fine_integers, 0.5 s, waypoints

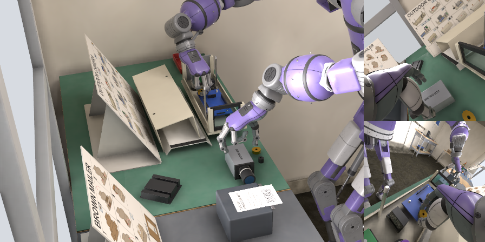R 506 -156 36, 0 -1 -100, -29 96 -1, 18, tips 15 30 124, 24 62 125, 6 63 125, -10 40 63. L 489 194 42, 0 0 -100, -100 1 0, 70, tips 15 -4 125, 24 -89 126, 7 -90 125, -10 -41 66. Base. Camera 900 1457 959, -17 -83 -53, -97 23 -6
50558,-15595,3561,4633,-31055,183,1783,1450,2962,12439,2394,6217,12546,611,6273,12506,-988,4007,6290,48858,19447,4182,22116,-22303,4,7045,1475,-399,12463,2365,-8899,12565,657,-8989,12532,-996,-4058,6634,0,0,0

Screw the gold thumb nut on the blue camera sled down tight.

50514,-15562,3531,-10140,-29698,128,311,1647,4575,11954,2215,5414,12267,603,5608,12218,-987,4062,5776,48822,19475,4174,22122,-22304,0,7044,1460,-389,12462,2364,-8885,12565,654,-8985,12534,-995,-4058,6643,-9,-4,2
